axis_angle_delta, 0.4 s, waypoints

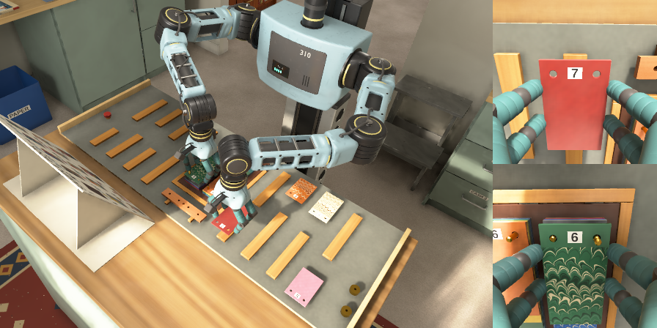R 495 -34 50, 0 0 -100, 0 -100 0, 53, tips 18 -34 131, 19 35 131, -19 35 131, -19 -34 131. L 579 147 71, 0 0 -100, 1 -100 0, 53, tips 19 34 131, 19 -35 131, -19 -35 131, -19 35 131. Base. Camera 1044 506 862, -57 -40 -71, -63 78 6

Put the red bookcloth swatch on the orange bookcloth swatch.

right position: 0.0 0.0 0.1; rotation: 0.99 -0.10 -0.09 0.1; gripper: 6.1; thumb: 0.0 -0.3 0.0; index: 0.0 0.3 0.0; middle: 0.0 0.3 0.0; ring: 0.0 -0.3 0.0
left gripper: 3.8; thumb: 0.0 -0.8 -0.1; index: 0.0 1.3 -0.2; middle: 0.0 1.3 -0.2; ring: 0.0 -1.3 -0.2
base: 0.0 0.0 0.0
